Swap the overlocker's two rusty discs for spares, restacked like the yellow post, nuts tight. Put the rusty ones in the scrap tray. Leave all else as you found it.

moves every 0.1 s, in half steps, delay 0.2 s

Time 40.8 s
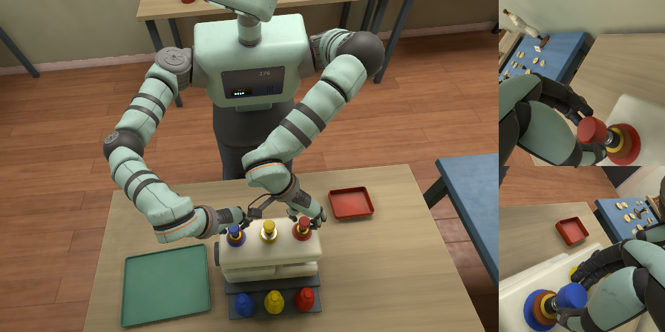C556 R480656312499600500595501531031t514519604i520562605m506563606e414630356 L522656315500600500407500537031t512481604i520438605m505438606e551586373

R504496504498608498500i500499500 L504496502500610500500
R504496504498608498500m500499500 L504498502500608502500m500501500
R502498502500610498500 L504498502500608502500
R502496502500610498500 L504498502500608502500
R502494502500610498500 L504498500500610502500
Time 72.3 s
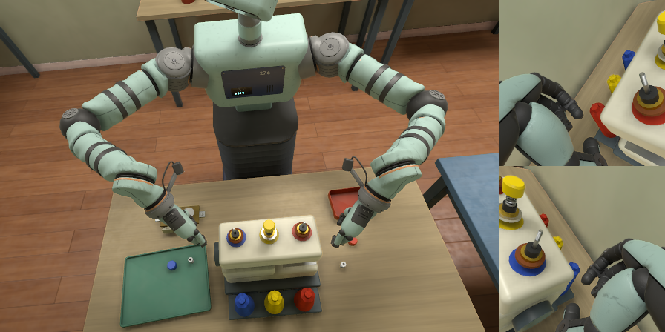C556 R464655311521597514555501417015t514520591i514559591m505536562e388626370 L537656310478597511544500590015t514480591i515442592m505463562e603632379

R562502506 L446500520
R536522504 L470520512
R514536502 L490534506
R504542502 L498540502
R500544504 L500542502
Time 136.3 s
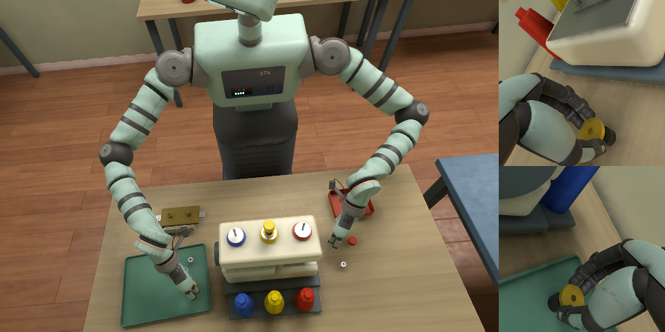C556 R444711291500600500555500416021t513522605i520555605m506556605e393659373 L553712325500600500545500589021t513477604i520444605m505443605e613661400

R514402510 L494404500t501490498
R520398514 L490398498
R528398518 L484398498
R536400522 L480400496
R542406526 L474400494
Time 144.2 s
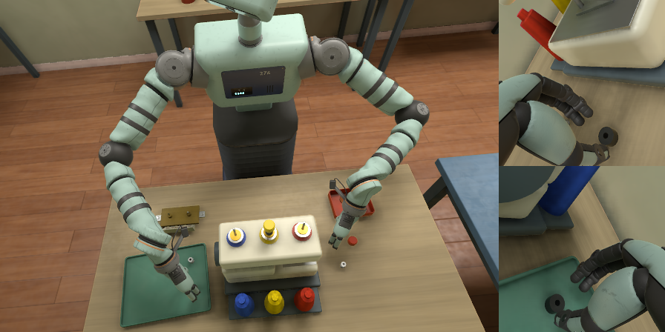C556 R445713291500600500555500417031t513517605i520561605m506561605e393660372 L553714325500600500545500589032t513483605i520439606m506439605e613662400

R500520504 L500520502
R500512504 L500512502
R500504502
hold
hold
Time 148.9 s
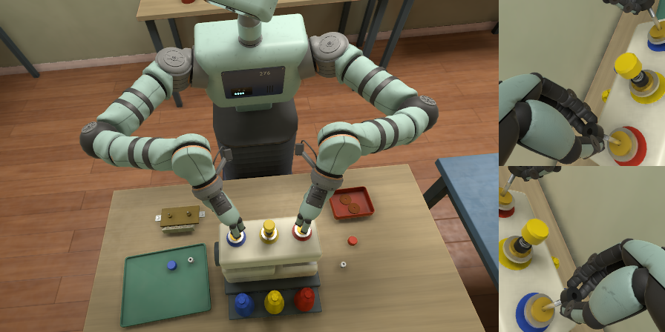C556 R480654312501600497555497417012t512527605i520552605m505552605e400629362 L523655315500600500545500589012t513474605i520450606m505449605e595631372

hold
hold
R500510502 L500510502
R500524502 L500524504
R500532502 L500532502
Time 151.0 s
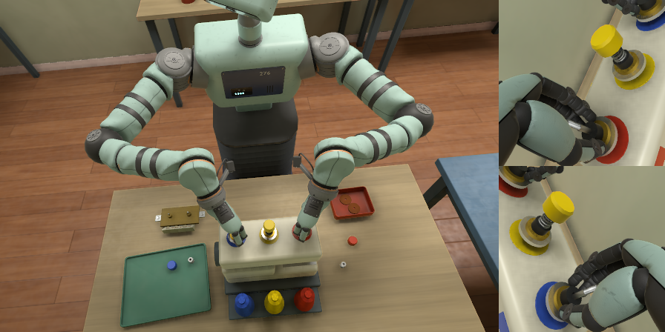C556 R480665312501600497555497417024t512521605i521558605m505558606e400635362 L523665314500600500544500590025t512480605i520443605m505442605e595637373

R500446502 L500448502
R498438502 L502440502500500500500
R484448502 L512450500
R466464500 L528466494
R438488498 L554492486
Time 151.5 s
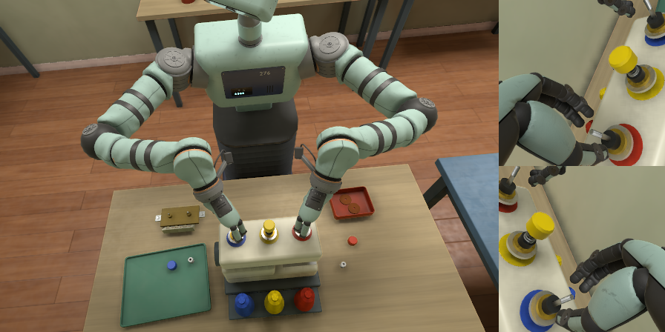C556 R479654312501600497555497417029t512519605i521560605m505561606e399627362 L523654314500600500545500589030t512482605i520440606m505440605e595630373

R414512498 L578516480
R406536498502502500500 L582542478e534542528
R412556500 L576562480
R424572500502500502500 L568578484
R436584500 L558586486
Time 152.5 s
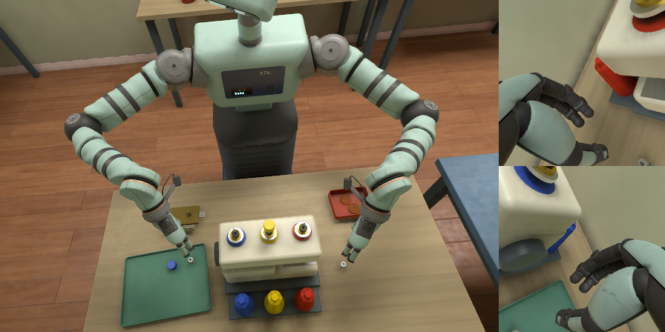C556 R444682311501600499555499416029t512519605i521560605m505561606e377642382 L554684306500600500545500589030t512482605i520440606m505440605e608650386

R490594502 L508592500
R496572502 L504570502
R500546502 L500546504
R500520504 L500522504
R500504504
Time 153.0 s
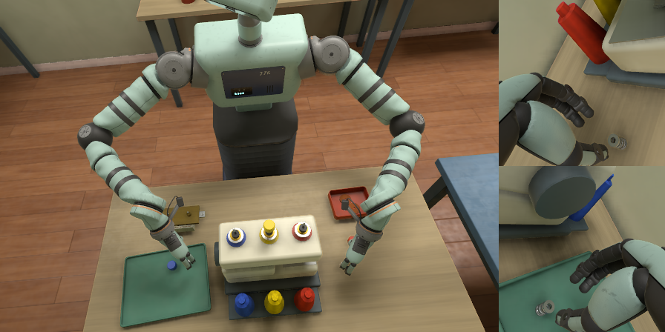C556 R441706311500600500555500416029t512519605i521560605m505561606e378653384 L557707305500600500545500589030t512482605i520440606m505440605e605660389

hold
hold
R500508502 L500508500
R500520502 L500520500
R500526502 L500526502
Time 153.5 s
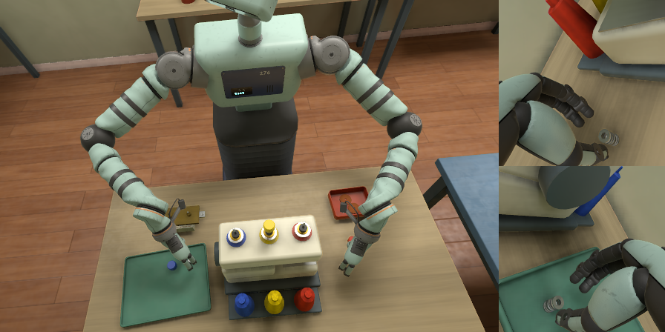C556 R441709311500600500555500416029t512519605i521560605m505561606e379655384 L557711305500600500545500589030t512482605i520440606m505440605e605662389

R502526502 L500526502
R502520504 L500522502
R500512502 L500514502
R500504502
hold
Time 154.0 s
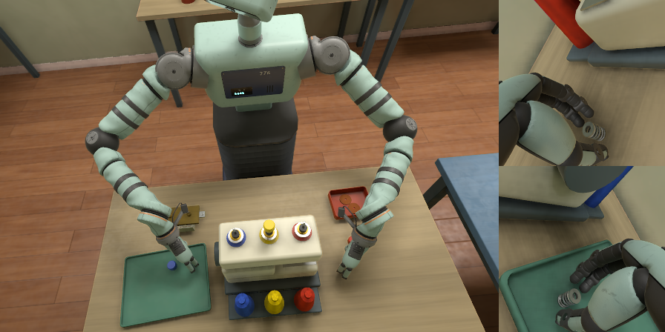C556 R441717311500600500555500416029t512519605i521560605m505561606e380659385 L557719305500600500545500589030t512482605i520440606m505440605e603666390

hold
Rt500505500i499497500m500497500 Lt500495500i500504500m501503500
Rt500507500i499495500m500494500 Lt500493500i500506500m501505500
Ri500495500 Lt500493500i500506500m500505500
Rt500506500i500495500m500494500 Lt500494500i500507500m500505500
Rt500505500i500495500m500494500 Lt500495500i500506500m500505500
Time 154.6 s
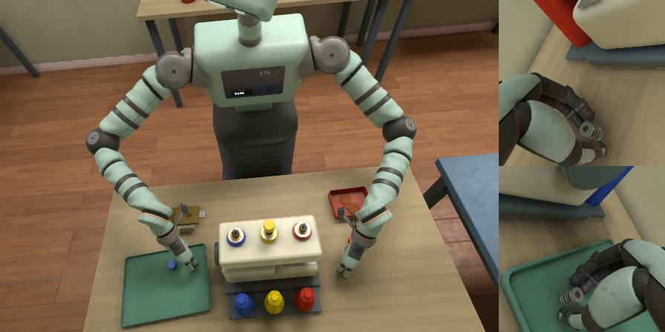C556 R441717311500600500555500416021t512523605i520557605m505557606e380659385 L557719305500600500545500589022t512478605i520444606m506443605e603666390

Rt500505500i500495500m500494500 Lt500495500i500507500m500505500
Rt500505500i500495500m500494500 Lt500495500i500507500m500505500
Rt500505500i500495500m500494500 Li500507500m500505500
R500498502t500502499i500499499m500498499 Lt500499499i499501499m500505500
Rt501506498i499498499m500498498 Lt501496499i499504499m500501500
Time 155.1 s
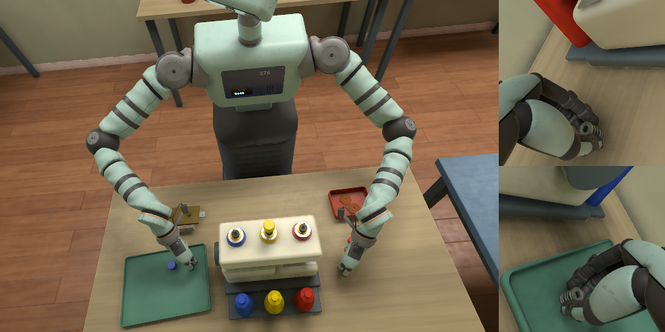C556 R441717311500600500555500416008t513529605i520551606m505549606e380659385 L557719305500600500545500589009t512472605i521451607m506450605e603666390

Lt501491498i498506498m500502499
Rt501507498i499497500m500497499 Lt501490498m500501499
R502494502t500506498i500496499 L500494504t501492498
R502482502 L500482504
R500466502 L500464502
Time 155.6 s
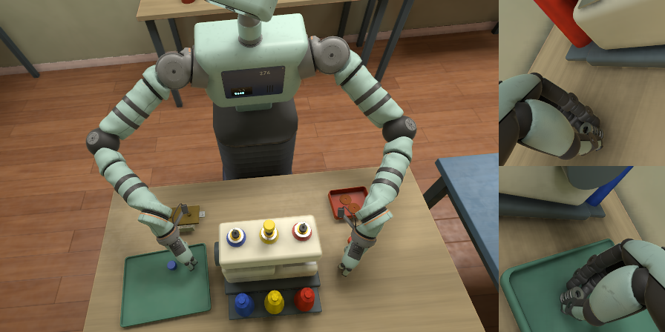C556 R441717311500600500555500416007t513530605i520551606m505549606e380659385 L557719305500600500545500589007t512471605i521453607m506451606e603666390

R500446502 L500438502
R500428502 L498418504
R504414502 L494402504
R508404502 L490394504
R514398502 L486390506
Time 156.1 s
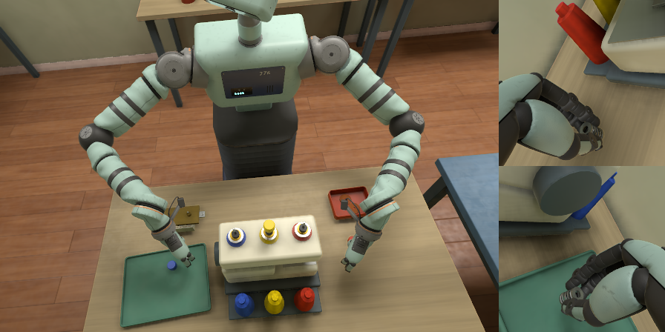C556 R441701311500600500555500416007t513530604i521550605m505549606e378651384 L556701305500600500545500589007t512471605i521453607m506451606e606657388

R520400502 L480392508
R526402502 L470394512m499503498
R532402504 L462396514
R540406504 L456400516
R548410504 L448404518
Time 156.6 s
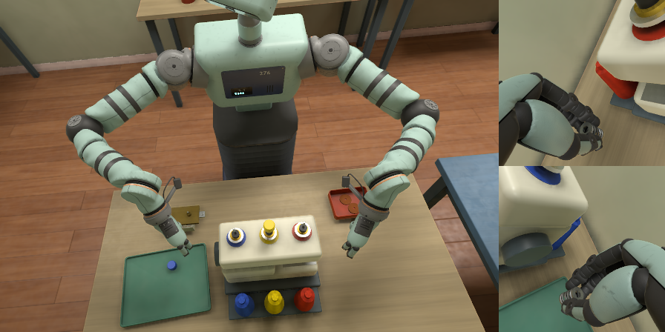C556 R446677311500600500555500416007t513530604i521550605m505549606e378640380 L550674307500600500545500589007t512471605i521453607m505452605e607645385

R556416504 L436412520
R564422504 L428424522
R572430504 L424442526
R578440504 L426462526
R580458504 L446486518
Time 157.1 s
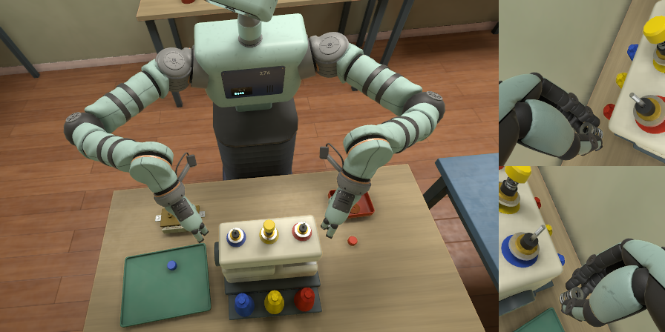C556 R462654312500600500555500416007t513530604i521550605m505549606e387629371 L533651312500600500545500589006t512471605i520453607m505452605e601631377

R574478506 L468504512
R552498506 L488506508
R528510504 L498502504
R510508502
R502502502
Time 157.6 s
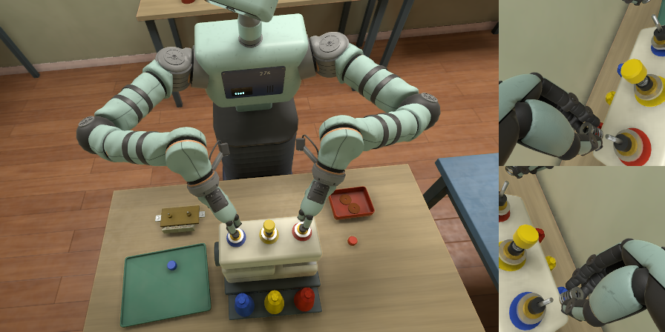C556 R480649312499600500555501416007t513530604i521550605m505549606e402624361 L523650315500600500545500589006t512471605i520453607m505452605e594628372

Lt502492498m500501500
L500496502
hold
hold
R498506504496500500500 L500502502500500504500
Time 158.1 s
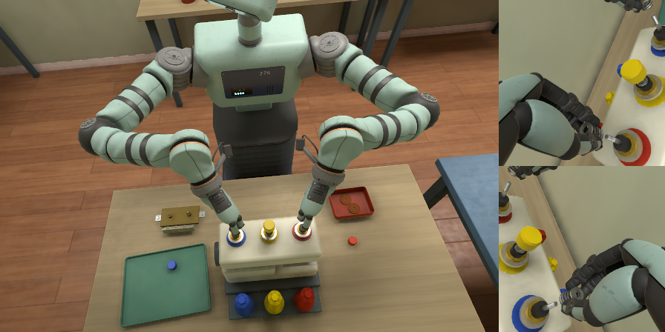C556 R480649312500600500555500416007t513530604i521550605m505549606e402624361 L523650315500600500545500589007t512471605i520453607m505451605e594628372

R498516504492500498500 L500508500502500506500
R500514504 L500510500502500506500
R500510502 L500508500500500506500
R500508502498500500500 L500508502500500504500
R500506502 L500506504
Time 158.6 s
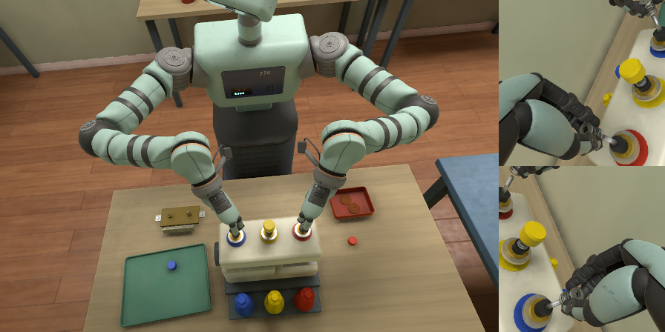C556 R480653312501600497555497416007t513530604i521550605m505549606e400627362 L523652314495600501545501589007t512471605i520453607m505451605e595631373

R500502504 L500504502
L500506502
R500498502
hold
hold
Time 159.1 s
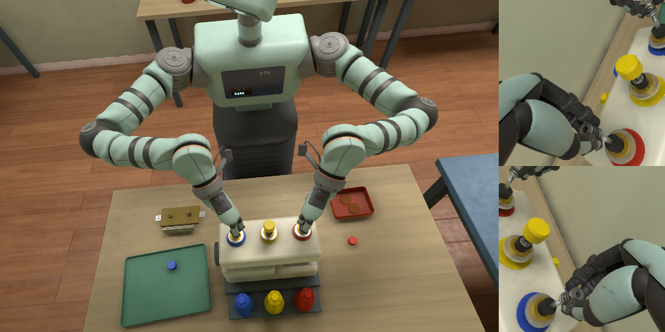C556 R480654312501600496555496416007t513530604i521550605m505549606e400628362 L523655314495600501545501589007t512471605i520453607m505451605e596632373

hold
R500506502 L500506502
R498518502t501506499i499497499m500496498 L500518502
R500524502 L500524502
R500524502 L500524502
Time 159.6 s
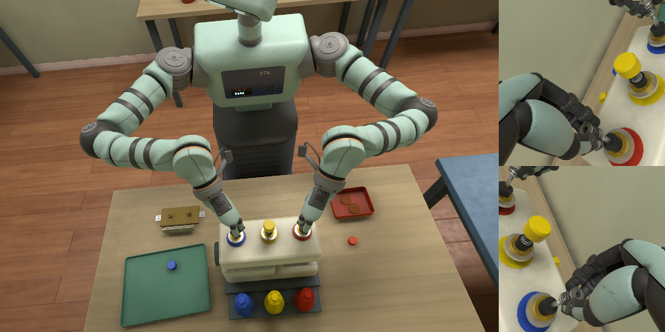C556 R480656312501600496555496416007t513530604i521550605m505549606e400628362 L523656314495600501545501589007t512471605i520453607m505451605e596633373

R500518502 L500518502
R500510502 L500510502
R500504504 L500504502
hold
hold
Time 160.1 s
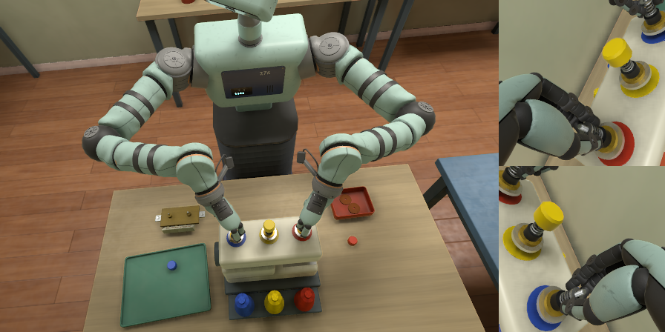C556 R480661312501600496555496416007t513529605i520550605m505548605e399632362 L523662315495600501545501589007t512471605i520453607m505451605e596637374

L500498502
hold
hold
Rt500503499i500499499m500499499 Lt501496499i500503499
Rt501500500i500499500m500499500 Lt499500500i500501500m500501500
Rt500499500i500501500m500501500 Lt500501500i500499500m500499500
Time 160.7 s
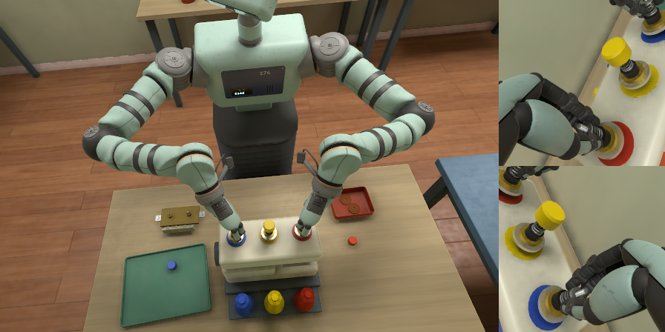C556 R480661312501600496555496416007t513529605i520550605m505548605e399632362 L523662315495600501545501589007t512471605i521453607m505451605e596637374

Rt500498500i500502500m500502500 Lt500502500i499498500m500498500
Rt500498500i500503500m500503500 Lt500502500i499497500m500497500
Rt500497500i500503500m500503500 Lt501503500i500497500m500496500
Rt500492500i500508500m500508500 Lt501507499i499489499m500492500
R500494502t500488499i500512500m500513500 L500494502t501511499i500486499m500487500
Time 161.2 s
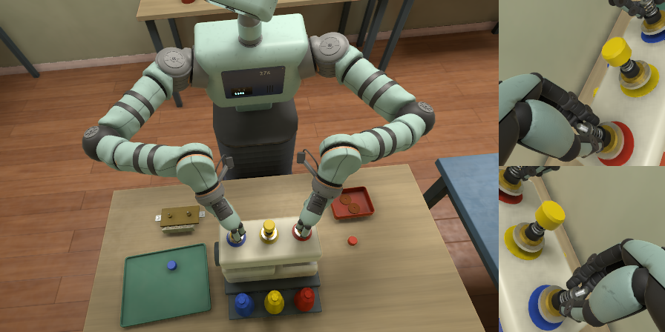C556 R480662312501600496555496416011t513527605i521552605m505550605e399632362 L523662314495600501545501589011t511474605i520451607m505450605e596637374

R500480502i500510500 L500482502
R500464502i499505500 L500466504
R498454502 L502452504500498500500
R490456502 L506450504500496500500
R470474500 L520470506500492500500
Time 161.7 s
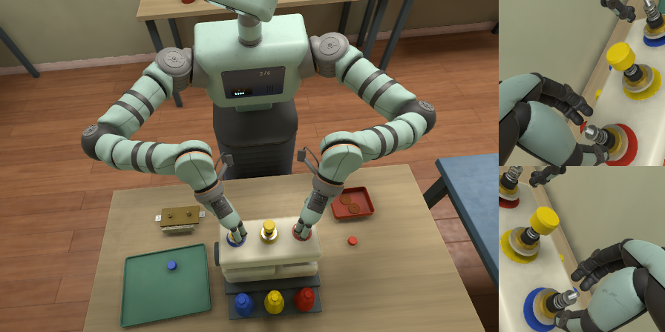C556 R480658312501600496555496417035t513516604i520564605m505563606e400630362 L523658314495600501545501589035t512484604i520437606m505436606e596635373

R448500498502500500500 L536498510500488500500
R430528496 L554528512500482498500
R418548494 L566552514500478498500
R414558494502500502500 L570566516500476498500
R416564496 L570572516500474496500
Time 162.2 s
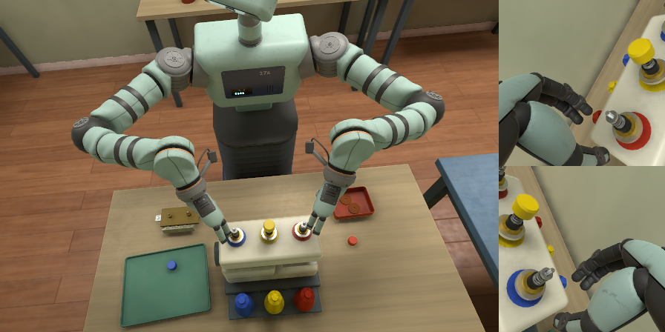C556 R469656311501600497555497417036t513515604i520564605m505564606e392629367 L531655316495600501535501594037t512485604i520436606m505436606e601631377

R420568496 L566576514502472496500e532536538
R422570496502500500500e466538540 L564578514502474498500
R426574496 L562580514500474498500
R430578496 L560582512500474498500
R436580496 L556582512500474498500
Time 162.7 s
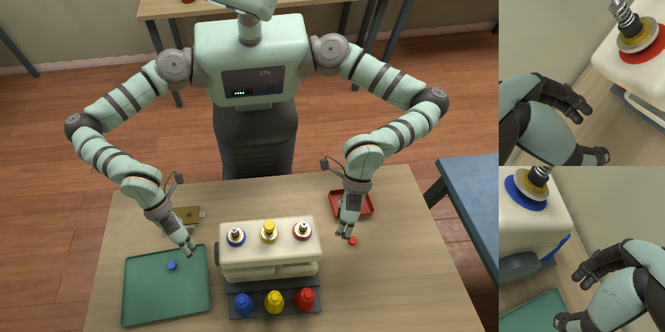C556 R444676309501600499555498417036t513515604i520564605m505564606e377640382 L551679320497600500509500600037t512485604i520436606m505436606e614641391

R440586496502500502500 L552584512500472496500
R450588498 L546586510500474496500
R462584498 L538582508500476498500
R478566500 L522564508500482498500
R490546502 L510542504500490498500
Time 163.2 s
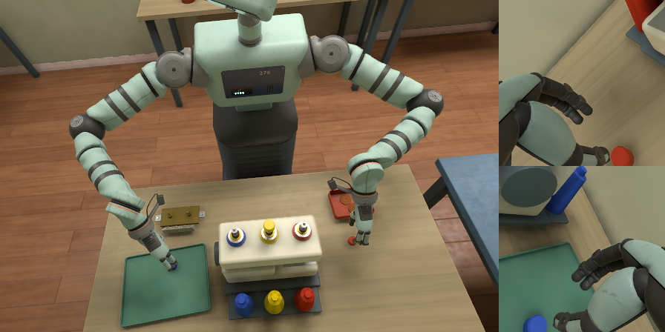C556 R429698308500600500555500417036t513515604i520564605m505564606e374647387 L565700322499600500486500599037t512485604i520436606m505436606e616649398

R498522502 L504520502
hold
hold
R502496504502500500500
R500496502
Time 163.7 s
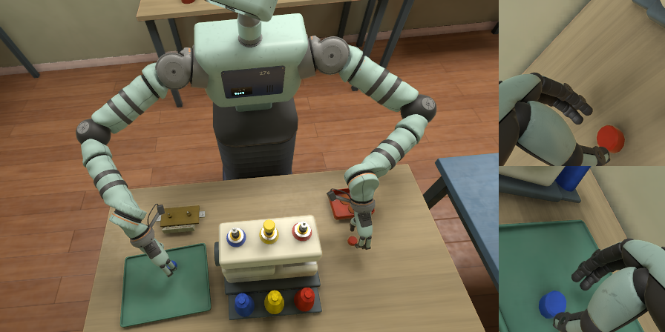C556 R426710307500600500555500417036t513515604i520564605m505564606e375653389 L568711323500600500477500597037t512485604i520436606m505436606e615655399

hold
R500498502 L500498502
R502508502 L500508504
R502518502 L500520504
R500524502 L500526502
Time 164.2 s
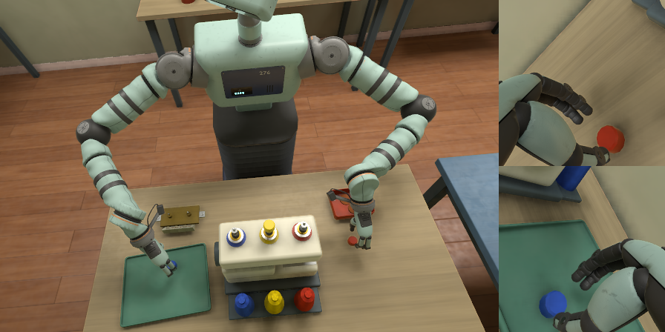C556 R426710308500600501555500417036t513515604i520564605m505564606e375653388 L568711323500600500477500597037t512485604i520436606m505436606e615655399

R500526502 L500528502
R500520502 L500520502
R500514502 L500512502
hold
L500500502
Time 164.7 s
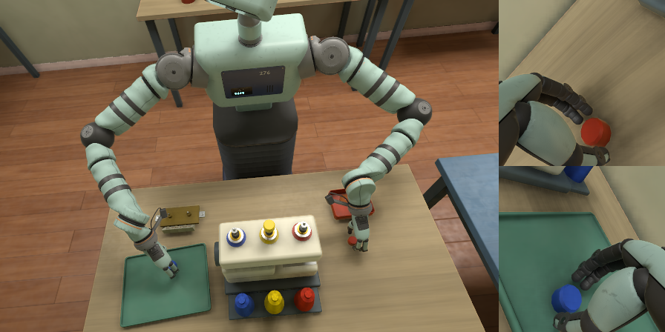C556 R426717307500600501555500417036t513515604i520564605m505564606e377657388 L568718323500600500477500597037t512485604i520436606m505436606e614659399

hold
hold
Rt500503500i500497500m500497500 Lt500497500i500504499m501503499
Rt500505500i500495500m500494500 Lt500495500i500507499m501505499
Ri500495500 Li500506500m500505500
Rt500504500i500495500m500494500 Lt500496500i500504500m500504500
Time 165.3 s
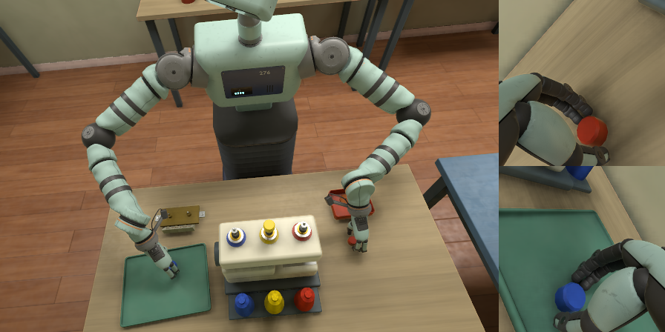C556 R426718308500600501555500417034t513516604i520562605m505563606e377657388 L568719323500600500477500597034t512484604i520438605m505437605e614660399

Rt500503500i500495500m500494500 Lt500496500i500504500m500504500
Rt500503500i500495500m500494500 Li500505500m500505500
Rt500499500i500495500m500499499 Lt500496500i500505500
Rt500503500i500499500m500498499 Lt500501500i500499500m500504500
Rt500510498i500497499m500496498 Lt501497499i499502499m500501499
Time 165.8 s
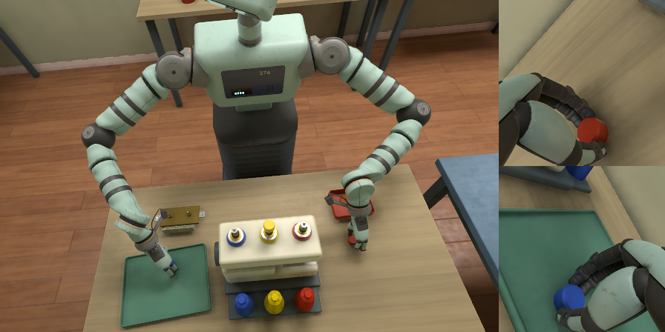C556 R426717308500600500555500417023t513520604i520556606m505555606e377657388 L568719323500600500477500597023t512479605i521444606m505444605e614660399

R500498502t501515497i499496498m500494498 Lt501491498i499505499m500503499
Rt501511497m500496498 Lt501485496i499507498m500504498
Rt501511497i499494498m500494498 Lt501488498i499506499
R500494502 L500494502
R500480502t500510498 L500480502
